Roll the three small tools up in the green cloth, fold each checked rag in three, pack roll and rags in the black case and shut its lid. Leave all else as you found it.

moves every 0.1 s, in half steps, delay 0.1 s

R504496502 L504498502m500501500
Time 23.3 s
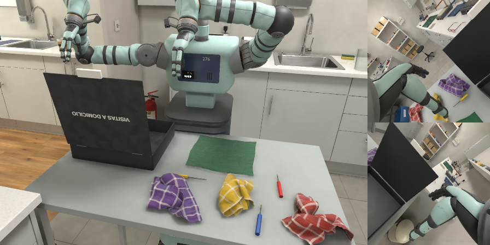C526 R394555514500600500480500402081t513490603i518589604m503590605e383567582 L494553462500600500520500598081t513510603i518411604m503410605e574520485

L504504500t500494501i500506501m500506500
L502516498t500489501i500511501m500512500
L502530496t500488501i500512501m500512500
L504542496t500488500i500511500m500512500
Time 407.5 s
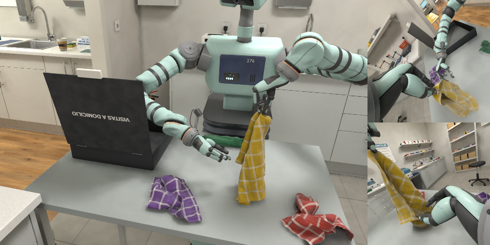C526 R533618442591541502503500400012t512522605i513556605m505537562e448590522 L554576437500600500600500506000t511469605i515458605m505462553e639554469

R517502509
R529504516e516540507
R523504509500508500500e532600532
R512506501500514500500e532586530
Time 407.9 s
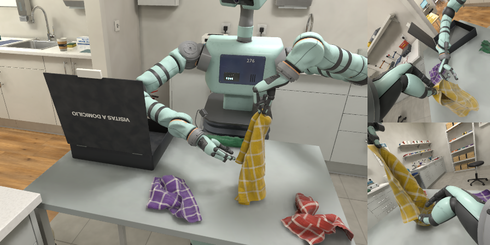C526 R538619444591541499499500400012t512522605i513556605m505537562e451598524 L555576437500600500600500506000t511469605i515458605m505462553e639554469

R512506503498512500500e523548513
R518506503e520526501
R520506501
R520504501
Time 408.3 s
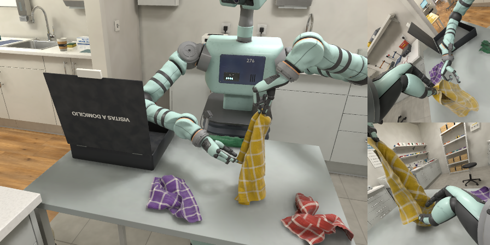C526 R541621443591541494494500400012t512522605i513556605m505537562e455606526 L554576437500600500600500506000t511469605i515458605m505462553e639554469

R516504501
R512502503
R508500502
hold
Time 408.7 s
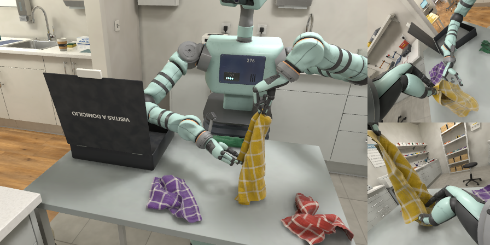C526 R544622443591541494493499400012t512522605i513556605m505537562e457608526 L554576437500600500600500506000t511469605i515458605m505462553e639554469

hold
hold
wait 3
Rt500506500i500494500
hold
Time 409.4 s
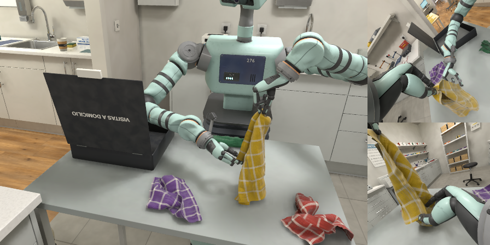C526 R544622443591541494494499400010t512523605i513555606m505537562e457608526 L554576437500600500600500506000t511469605i515458605m505462553e639554469

Rt500506500i500494500
Rt500505500i501494500
Rt500505500i501494500
Rt500505500i501494500
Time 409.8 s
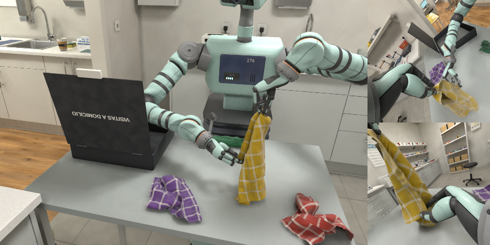C526 R544622443591541494494499400000t513530605i514547606m505537562e457608526 L554576437500600500600500506000t511469605i515458605m505462553e639554469

Rt500505500i501494499
Rt500505500
Rt500507500i501493498
Rt500508499
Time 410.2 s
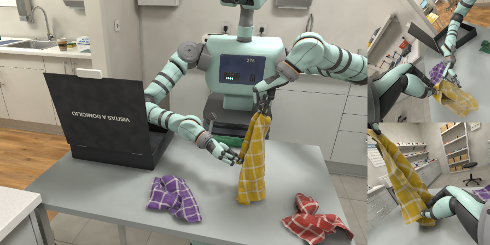C526 R544622443591541494494499400000t512533606i514545606m505537562e457608526 L554576437500600500600500506000t511469605i515458605m505462553e639554469

Ri501494498
Rt501512496i502489496m500500499
Rt501517494i502485494m500500497
Ri502485494
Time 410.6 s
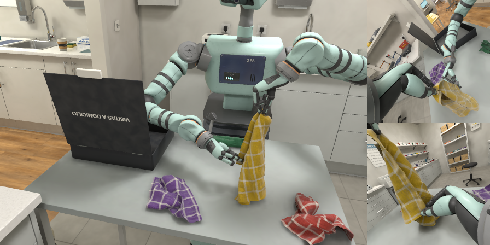C526 R544622443591541494494499400000t513534606i517542605m505537561e457608526 L554576437500600500600500506000t511469605i515458605m505462553e639554469

Rt501519494i500486494m500500497
Rm500500497
hold
Rm500500497
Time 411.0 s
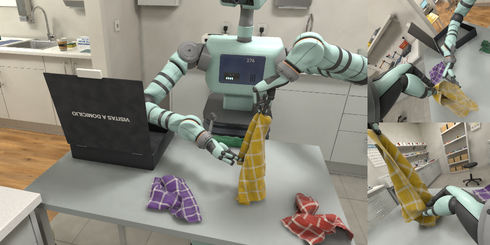C526 R544622443591541494494499400000t509535605i514543605m505538557e457608526 L554576437500600500600500506000t511469605i515458605m505462553e639554469

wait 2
R498494504500500502500m500500498 L502496504
R492490508502502506500m500500498
R485482509501502510500m500500498 L502496506
R479476511501502514500m500500498 L502496508
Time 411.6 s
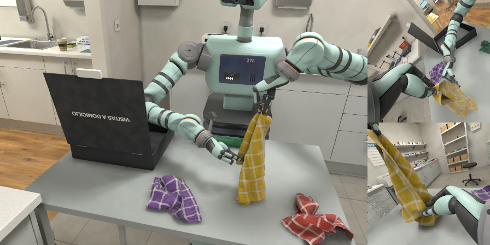C526 R542621444590544493493500400000t509536605i514543605m505538555e456607527 L555576437500600500600500506000t511469605i515458605m505462553e639554469

R473472514501502518500m500500498 L502498508
R467468518503502522500 L501498510
R465462520503502524500m500500498 L501496510
R465462520502502526500 L501496510
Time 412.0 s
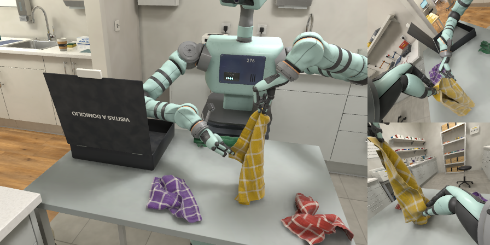C526 R535616447582557492491500400000t508536605i514543605m505538554e450600527 L555576439500600500600500506000t511469605i515458605m505462553e640554469

R467464518502502526500 L503498510
R467462518502502526500 L503498510
R469462516502502526500 L503498510
R473460514505504524500 L501498512
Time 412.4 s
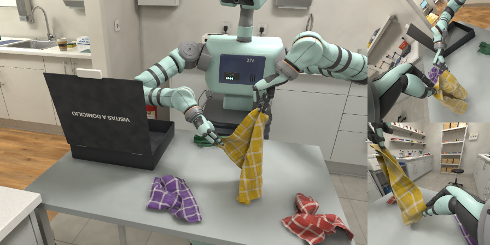C526 R527608450569572492489499401000t508536605i514543605m505539553e444588527 L555576441500600500600500506000t511469605i515458605m505462553e641554469

R477460515505504524500 L501498512
R479458515504502526500 L503498510
R481458513504502526500 L503498510
R483458513505502524500 L501498512
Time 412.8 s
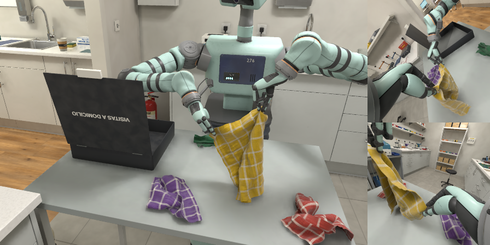C526 R521600453553584492486500401000t508536605i514543605m505539553e442576524 L555576443500600500600500506000t511469605i515458605m505462553e643554470

R483458513505502524500 L501498512
R483458513505502524500 L501498512
R483458513502502526500 L501498514
R485458513502504526500 L501498514
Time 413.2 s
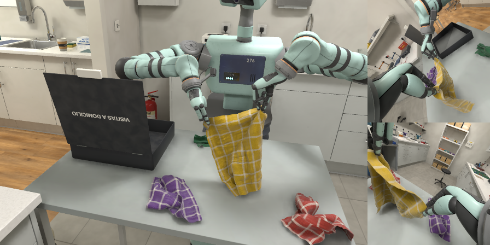C526 R516592456536593494484500401000t508536605i514543605m505539553e442564522 L555577445500600500600500506000t511469605i515458605m505462553e643554470

R489456513505504524500 L503498514
R493452514507504524500 L503500516
R495456512505504524500 L503500516
R498462508505502520500 L503498514
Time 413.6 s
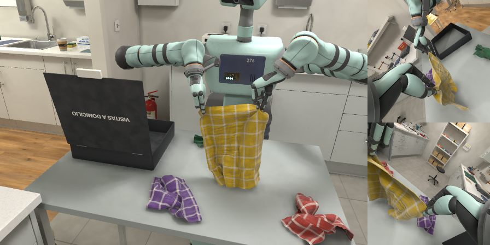C526 R513583458518598496481500402000t508536605i514543605m505539553e445552518 L556577448500600500600500506000t511469605i515458605m505462553e645554470

R498470508503502514500 L501498512
R498478506501502510500 L500498508
R498484504502502506500 L500498506
R500492504
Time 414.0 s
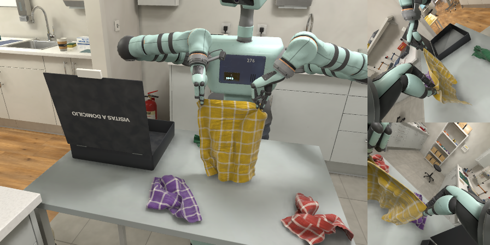C526 R512577459507600498480499402000t508536605i514543605m505539553e447546517 L556577450500600500600500506000t511469605i515458605m505462553e645554471

R502496504500500502500
hold
hold
R500498502
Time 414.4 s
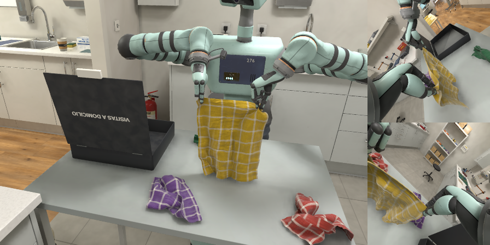C526 R512577460506600498479500402000t508536605i514543605m505539553e447546517 L556577450500600500600500506000t511469605i515458605m505462553e645554471

hold
hold
hold
hold
hold
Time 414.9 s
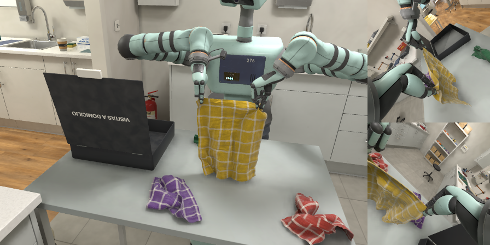C526 R512577460506600498479500402000t508536605i514543605m505539553e447546517 L556577450500600500600500506000t511469605i515458605m505462553e645554471

hold
hold
hold
hold
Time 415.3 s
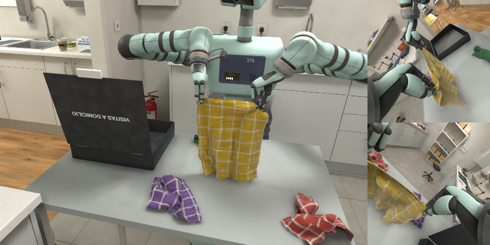C526 R512577460506600498479500402000t508536605i514543605m505539553e447546517 L556577450500600500600500506000t511469605i515458605m505462553e645554471

hold
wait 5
R502494494 L502496494
R503492484 L505492484
R504490472 L506490474
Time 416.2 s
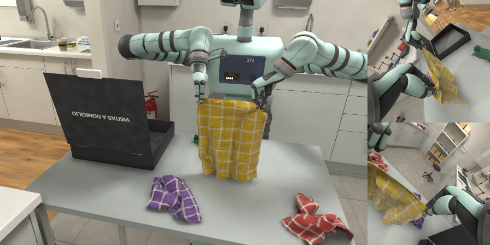C526 R512576458506600498479500402000t508536605i514543605m505539553e448546516 L556577448500600500600500506000t511469605i515458605m505462553e645554471

R504488464 L506488464
R507486456 L509486452
R507484448 L511484447
R505484444 L511484445
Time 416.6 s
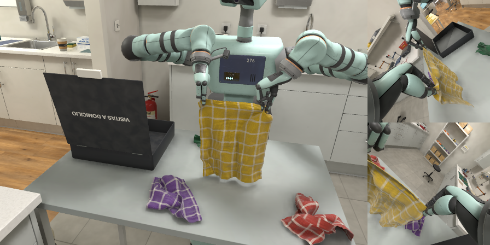C526 R513574447506600499479500402000t508536605i514543605m505539553e453546511 L558575437500600501600500506000t511469605i515458605m505462553e642553469

R505486444 L509486442
R503488444496500500500 L505488444496500500500
R499490444494500500500 L503492442
R495494444492500502500 L499494442496500502500
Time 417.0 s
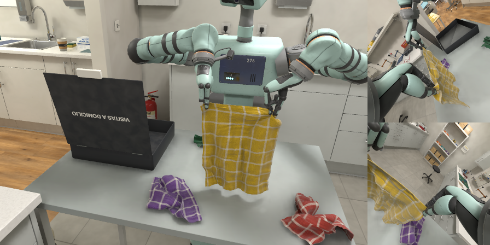C526 R514572434506600498479499402000t508536605i514543605m505539553e460548505 L559573424500600500600500505000t511469605i515458605m505462553e634552468

R495496442490500501500 L497496444496500502500
R495498444492500502500 L499500444494498500500
R495502450492500502500 L499502448494498500500
R496512464490500501500 L500512464494500500500
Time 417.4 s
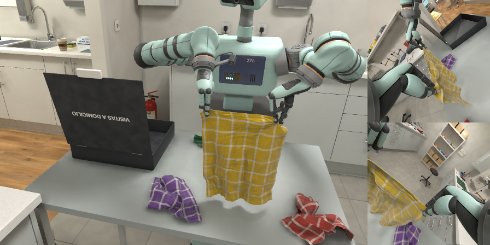C526 R513572421505600493480494402000t508536605i514543605m505539553e466551500 L559573410499600498600501505000t511469605i515458605m505462553e623551466

R499524482488500501500 L501524482494500500500
R502538502486500503500 L504538500494500502500
R503548518486500503500 L507548516492500502500
R504550528488500503500 L508550529e548534505
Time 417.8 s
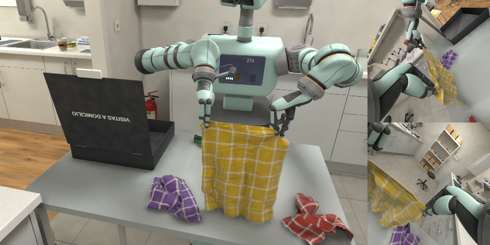C526 R513581419504599483480484403000t508536605i514543605m505539553e464557501 L559582409498600493600502505000t511469605i515458605m505462553e626557466

R506550536488500503500 L508548535494498502500
R508550541488500501500 L510548539
R507548543490500501500 L509548543496500502500
R507546543492500502500 L509548543496500502500
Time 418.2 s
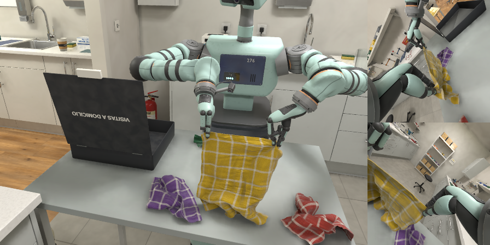C526 R515592427502597474480475405000t508536605i514543605m505539553e458564505 L561593416498599489600503506000t511469605i515458605m505462553e638564468

R507548543490500501500 L509548543496500500500
R507548543490500501500 L509546543496500500500
R507546543492500502500 L509546543496500502500
R507544543492500502500 L509544545496502502500
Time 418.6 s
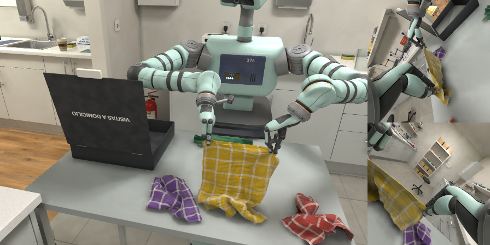C526 R517603435500595467481468407000t509536605i514542605m505539553e455572508 L562604425497599485600504506000t511469605i515458605m505462553e646571471

R507544543492500502500 L509544545
R509542545492500504500 L509544547498500500500
R509542547492500502500 L511542549496500500500
R509540549492500502500 L511540549496500502500
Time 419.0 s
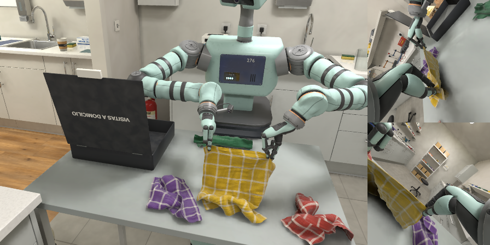C526 R519613445499592461481462410000t509535605i514542605m505539553e454582512 L564614434497598483600504505000t511469605i515458605m505462553e653576475

R509540549494500502500 L509540549
R507540547494500502500 L509540551498500500500
R507542547492500502500 L511540551496500500500
R509540547492500502500e503538518 L511540549
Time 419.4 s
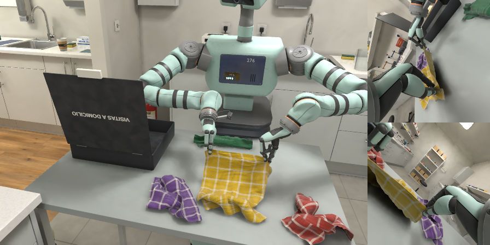C526 R521623455498590456482456412000t509535605i514542605m505539553e454592517 L566623444496598480600505505000t511469605i515458605m505462553e659581480

R509538549494500502500e503534516 L511538551498500502500
R509534551494500502500e505538520 L511536553
R511530553e507538524 L511532555498500500500
R511528555498500500500e507536524 L513526559
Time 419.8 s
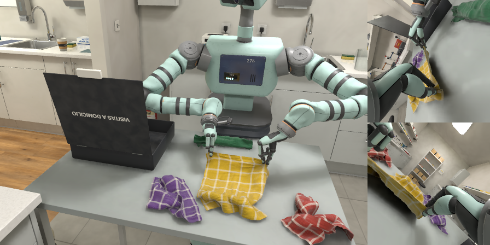C526 R523631465497588452482452414000t509535605i514542605m505539553e455600521 L569632455495597478600506506000t511469605i515458605m505462553e664586485

R511526555496500502500e507536524 L513524559
R509522549e507532522 L511522553500502500500
R508516541498500500500 L507516543
R504512530 L506512534500500500500
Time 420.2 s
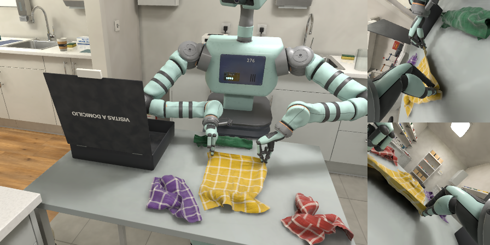C526 R525636476497586450482450415000t509535605i514542605m505539553e456608527 L571637465495597477600506505000t511469605i515458605m505462553e667590490

R503508520 L504508526
R501502512
L502498508
hold
